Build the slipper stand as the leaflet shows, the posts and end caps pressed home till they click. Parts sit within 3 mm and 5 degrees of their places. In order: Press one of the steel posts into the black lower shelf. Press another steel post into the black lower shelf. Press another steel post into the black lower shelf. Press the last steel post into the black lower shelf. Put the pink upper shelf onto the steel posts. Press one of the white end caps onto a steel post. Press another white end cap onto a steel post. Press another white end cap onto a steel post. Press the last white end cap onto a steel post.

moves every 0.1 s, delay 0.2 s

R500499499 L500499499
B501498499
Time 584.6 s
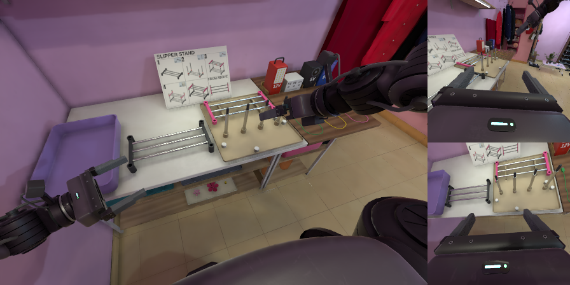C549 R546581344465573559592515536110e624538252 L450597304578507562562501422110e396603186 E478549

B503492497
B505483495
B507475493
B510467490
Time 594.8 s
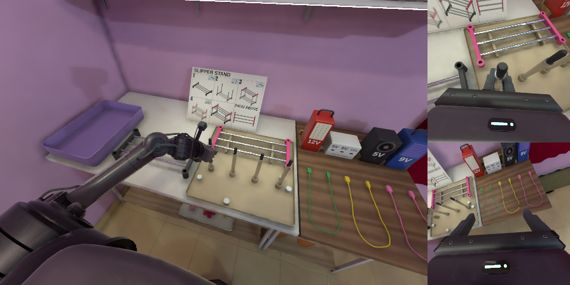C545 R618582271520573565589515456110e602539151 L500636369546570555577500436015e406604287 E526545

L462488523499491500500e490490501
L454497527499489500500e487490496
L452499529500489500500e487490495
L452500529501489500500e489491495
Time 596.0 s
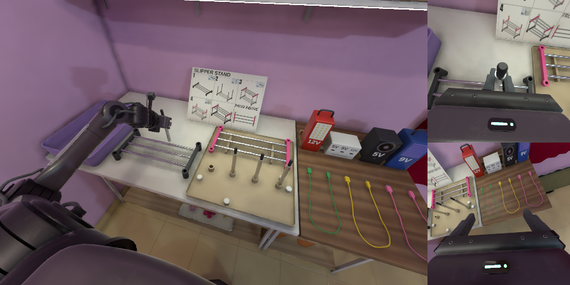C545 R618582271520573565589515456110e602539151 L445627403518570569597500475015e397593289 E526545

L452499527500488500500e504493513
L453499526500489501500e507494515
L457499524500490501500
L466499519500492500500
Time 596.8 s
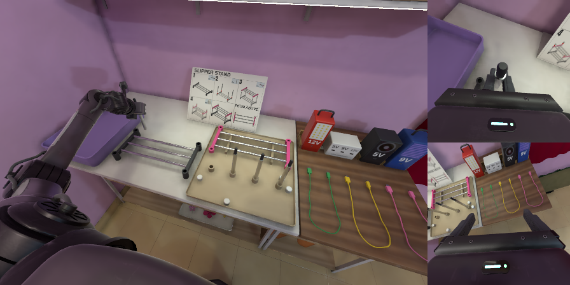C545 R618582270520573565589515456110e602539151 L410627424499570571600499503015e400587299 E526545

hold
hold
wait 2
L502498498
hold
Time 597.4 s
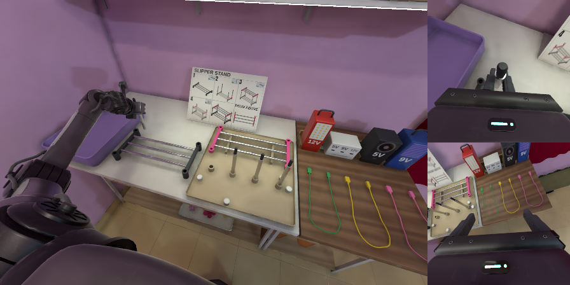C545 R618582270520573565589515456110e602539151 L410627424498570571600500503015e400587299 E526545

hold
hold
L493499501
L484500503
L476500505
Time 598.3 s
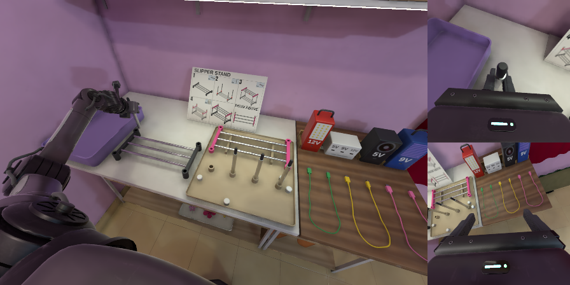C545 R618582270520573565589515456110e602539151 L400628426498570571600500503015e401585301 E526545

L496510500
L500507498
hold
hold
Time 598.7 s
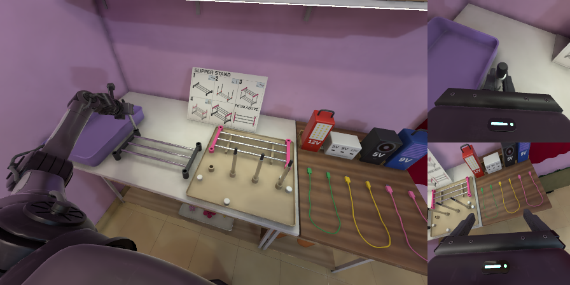C545 R618582270520573565589515456110e602539151 L394632428499570571600500502015e402584303 E526545

hold
hold
L501501499
L501505499
L500509498
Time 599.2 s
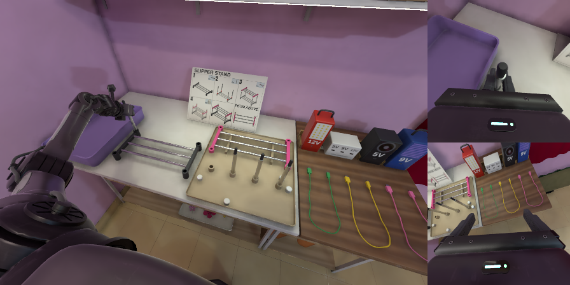C545 R618582270520573565589515456110e602539151 L394633428498570571600500503015e402584303 E526545

L500511498
L500513498
L500512498
L501512498
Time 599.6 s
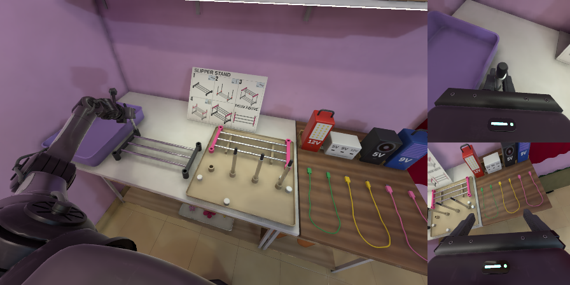C545 R618582270520573565589515456110e602539151 L394637428499570572600500503015e403586303 E526545

L501516498
L501517498
hold
hold
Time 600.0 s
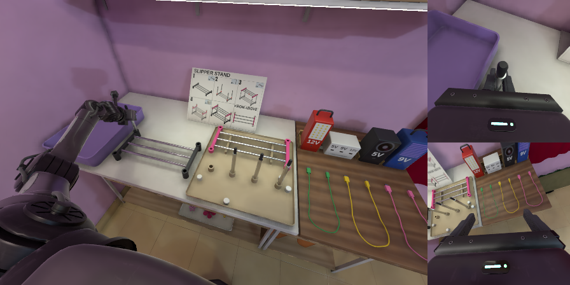C545 R617583271520573565589515456110e601540152 L394639429498569573600500503014e403587304 E526545

hold
L500508498e503504501
L500501498497501499530
L500499498498501499500
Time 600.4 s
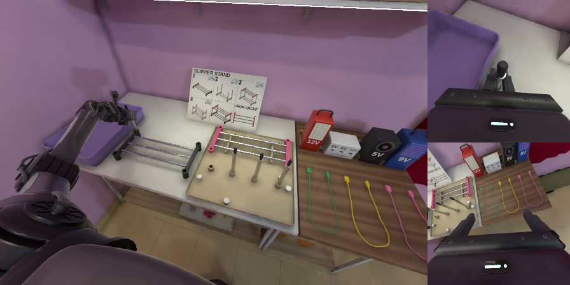C545 R618583271520573565589515456110e602540153 L394639429498569573600500503014e403587304 E526545

hold
hold
hold
hold
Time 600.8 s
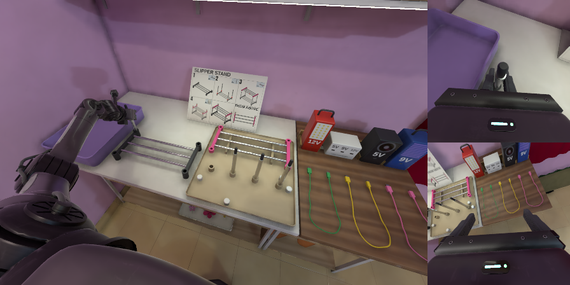C545 R618582271520573565589515456110e602540151 L394639428498570571600500503026e404587303 E526545

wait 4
L500498498
hold
hold
L500499498
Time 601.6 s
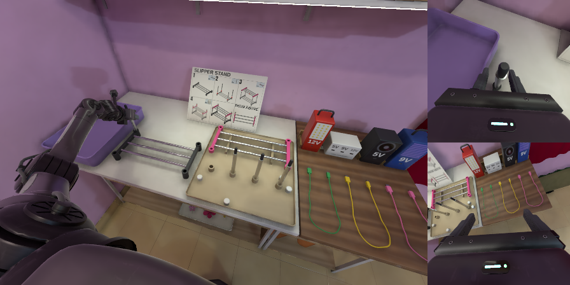C545 R618582270520573565589515456110e602539151 L394639428499570571600499502044e404587303 E526545

hold
L500497497
L500492491
L501484484
L502475474
L505469466500501500512e474492470
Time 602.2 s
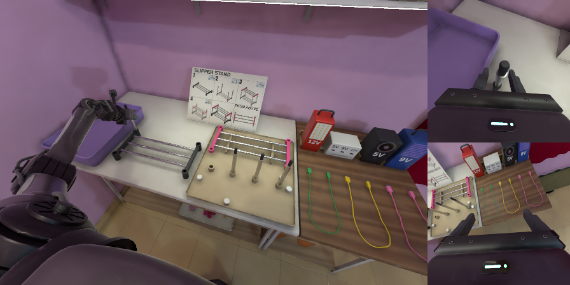C545 R618582270520573565589515456110e602539151 L394637426499570571600499503044e402586301 E526545

L516473464500503500500e480496471
L529482467500506500500e487502475
L540493471500509500500e494508481
L547500474499510500500e499512485
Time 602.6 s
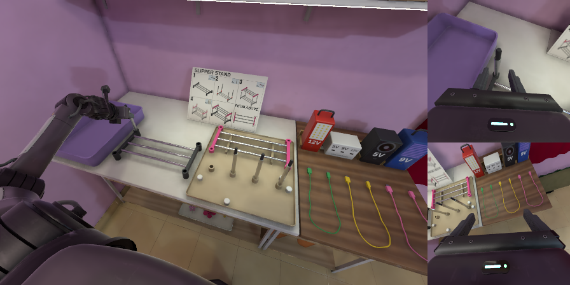C545 R618582271520573565589515456110e602540151 L398626414500570571600500500045e392584289 E526545

L549501475499511500500
L549502475500511500500
L549502475500511500500
L549501474500511500500
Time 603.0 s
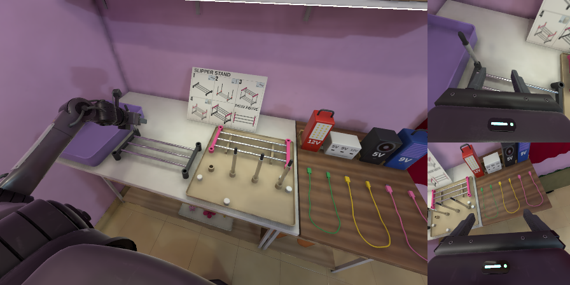C545 R618582271520573565589515456110e602540151 L417625402510570570599500486056e390588281 E526545

L549501474500511499500e504508496
L549502475499511500500e504507499
L549502475499511500500
L548501475500511500500
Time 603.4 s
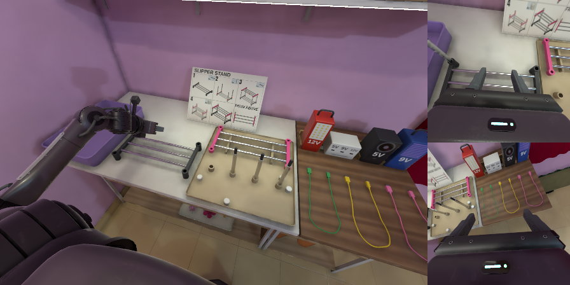C545 R618582271520573565589515456110e602540151 L439626391521570568595500470056e390591278 E526545

L548501475500511500500
L548501475500511499500
L548502474500511499500e507506508
L548502474500511500500e510507511
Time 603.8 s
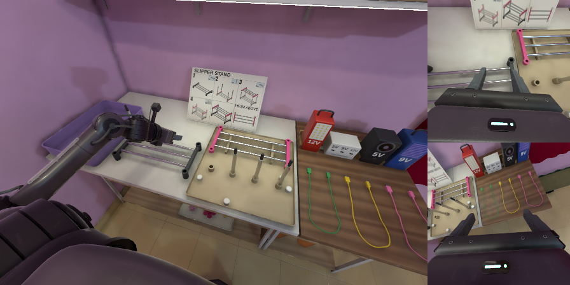C545 R618583271520573565589515456110e602540151 L461627380532571563589501454056e392593279 E526545

L548501475500511500500e512507514
L548501475499511500500e515510515
L547502474499511500500e518513515
L547501474500511499500e521515513
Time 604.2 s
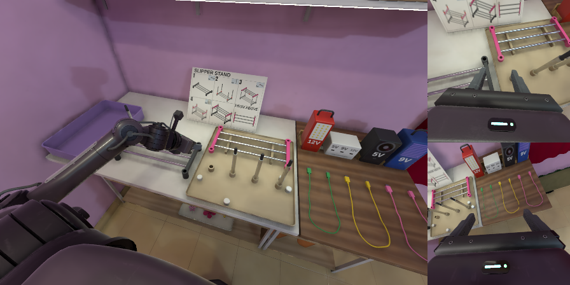C545 R618582271520573565589515456110e602540151 L482628369542571557580500440056e395595284 E526545

L546501475500510499500
L542501477500510500500
L533501482500508500500
L522500487500505500500
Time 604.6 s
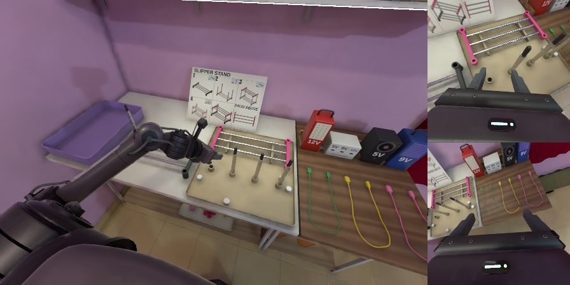C545 R618582271520573565589515456110e602540151 L504629358551571549569500428056e404601290 E526545

L510500493
L502499497
L499499499
hold
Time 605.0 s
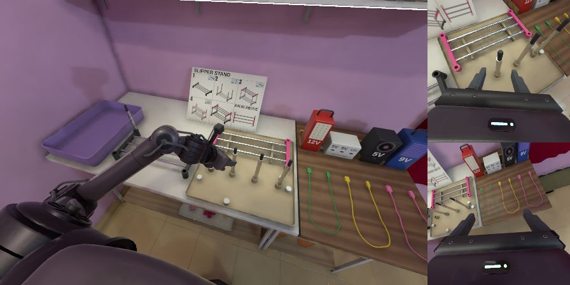C545 R617582271520573565589515456110e601540151 L514629352554572544563500422056e410605293 E526545

hold
hold
L498500500
L498500501
L498500501
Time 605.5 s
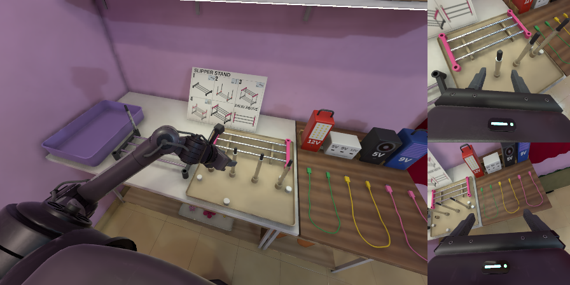C545 R617582271520573565589515456110e602540151 L514629352554571544563500422056e411605293 E526545

hold
hold
hold
L505507504500501500478
L512516509
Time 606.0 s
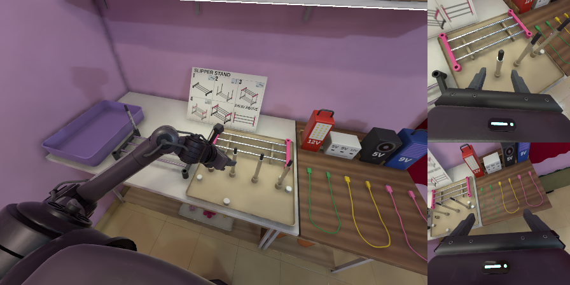C545 R617582271520573565589515456110e602540151 L514630353554571544563500422056e410605293 E526545

L516522513
L518524514e518513500
L516521512
L512516509
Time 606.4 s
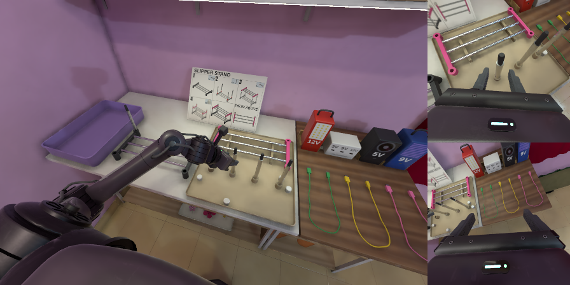C545 R618582271520573565589515456110e602540151 L519636356554572544562500422036e415607294 E526545

L506508505
hold
L499499499
hold
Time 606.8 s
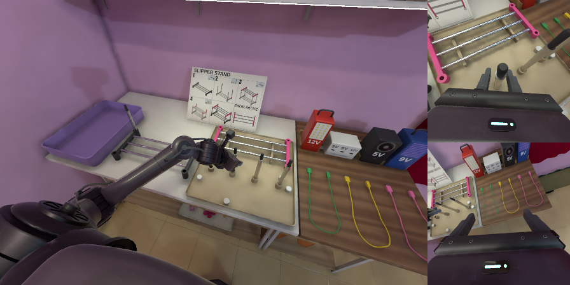C545 R617582270520573565589515456110e601540151 L524643361554572544562500422034e420610294 E526545

L499499499500500499466
hold
hold
hold
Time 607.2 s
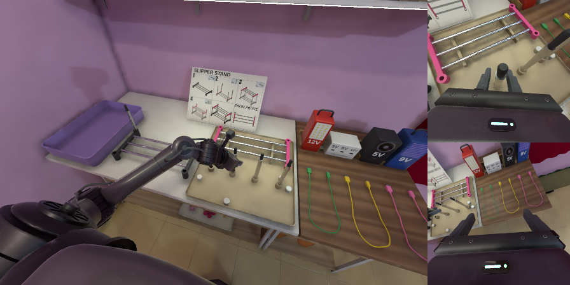C545 R617582271520573565589515456110e602540151 L524643361555571544562500422034e420610294 E526545

hold
hold
hold
hold
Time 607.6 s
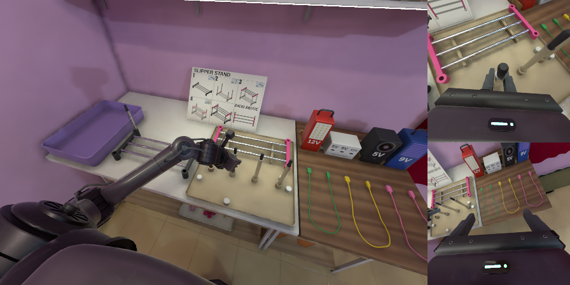C545 R617582271520573565589515456110e602540151 L524643361555571544562500422016e420610294 E526545

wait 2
L499489500
L499477500
L496465500
L491460501500499501500e507494513
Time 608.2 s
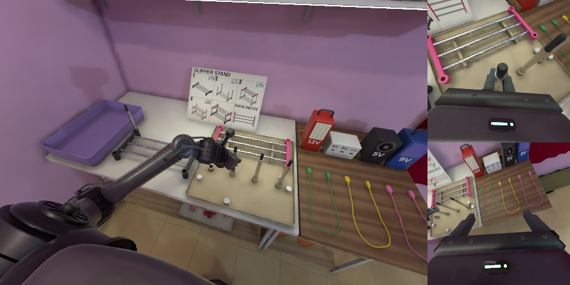C545 R617582271520573565589515456110e602540151 L525640361555571544562500422015e420610295 E526545

L476472505500493501500
L461488509500488500500
L450497511500486500500
L445499512500485500500e469490483
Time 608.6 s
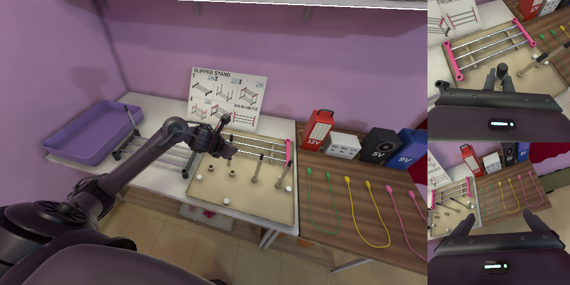C545 R617583271520573565589515456110e601539151 L517627362551571548568500427015e420607298 E526545

L443499512500484500500e470490480
L444500512500484500500e472488481
L444500512500484500500e474486481
L444500512500484500500e477487481
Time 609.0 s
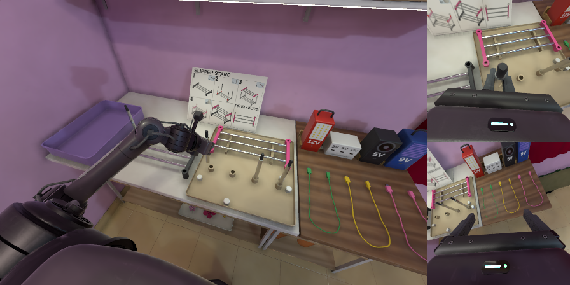C545 R618582271520573565589515456110e602540151 L493626368539571558583500444015e406603291 E526545

L444500512500484500500e481489480
L444500512500484500500e485493480
L443500511500484501500e489496481
L443500511500484501500e492499483
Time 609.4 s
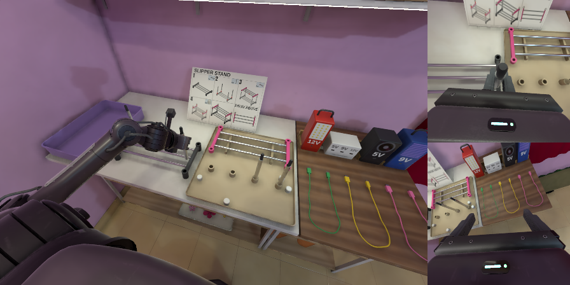C545 R618582271520573565589515456110e602540151 L468627374524571566594499466015e395597282 E526545

L444500511500484500500e495500485
L444500510500484500500e497501486
L444500510500484501500e497501489
L444500510500484501500e498500493
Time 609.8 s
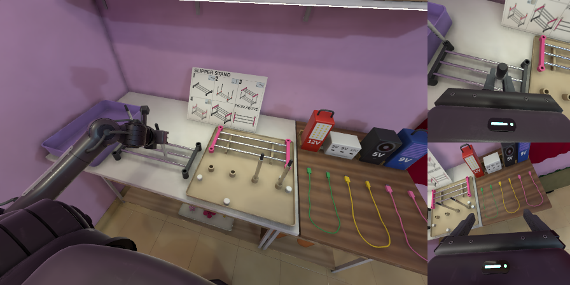C545 R618582271520573565589515456110e602540151 L443627379508571570599499490015e392596273 E526545

L444500510500484500500e498500495
L444499510500484500500e498499497
L446499509500485501500e498498500
L450499508500486501500
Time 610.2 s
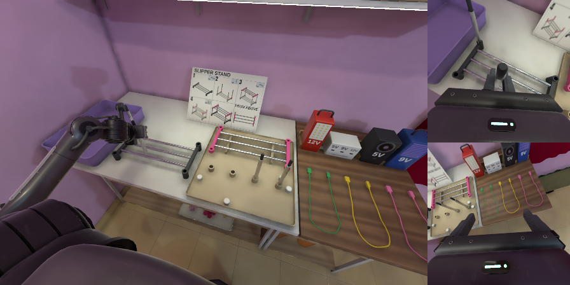C545 R618582271520573565589515456110e602540151 L418627384491572569599499514015e391596269 E526545

L461499506500489500500
L473499504501492500500
L486499501
hold
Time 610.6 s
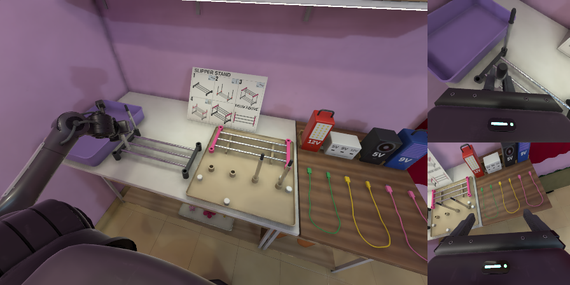C545 R618582271520573565589515456110e602540151 L399627388478572566595500532015e390595270 E526545

hold
hold
hold
hold
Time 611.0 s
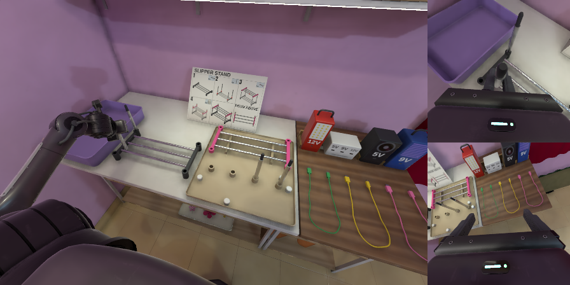C545 R618582271520573565589515456110e602540151 L396627388476571566594500534015e390594270 E526545

L501499498
L502499498
hold
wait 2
L492499499
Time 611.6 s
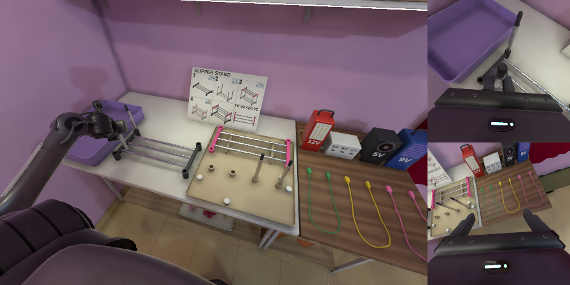C545 R618582271520573565589515456110e602540151 L397627388476571566594500534015e390594270 E526545

L483499498
L475500497
L470501497
L472503497
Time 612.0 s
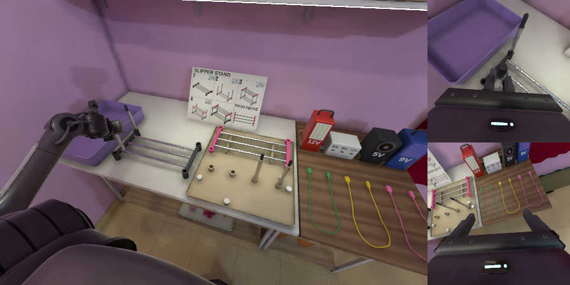C545 R618582271520573565589515456110e602540151 L392627388476571566594500534015e389594269 E526545

L479505498
L488508499
L496510498
L500506498
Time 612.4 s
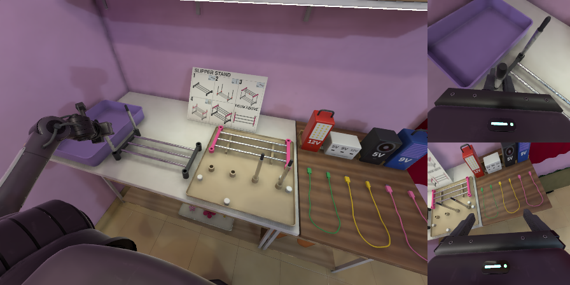C545 R618582271520573565589515456110e602540151 L381629387476571566594500534015e389593266 E526545

hold
L500499499
hold
L500499499
L500502499
L500505499
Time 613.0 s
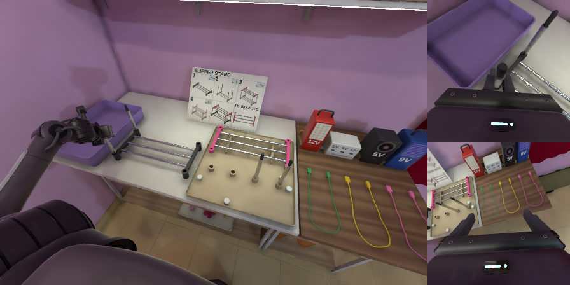C545 R618582271520573565589515456110e602540151 L380632387476571566594500534015e389594265 E526545

L500509498
L500512499
L500514499
L500513499
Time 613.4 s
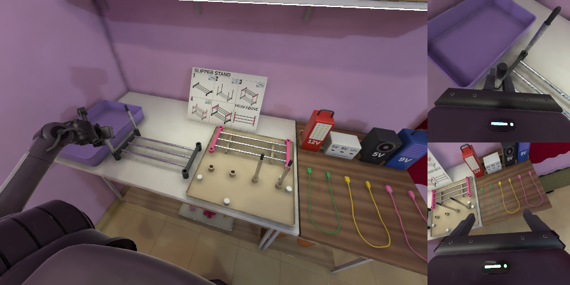C545 R618582271520573565589515456110e602540151 L380635387476571566594500534015e389594265 E526545

L500512499e503504499
L500517498
L499518498
hold
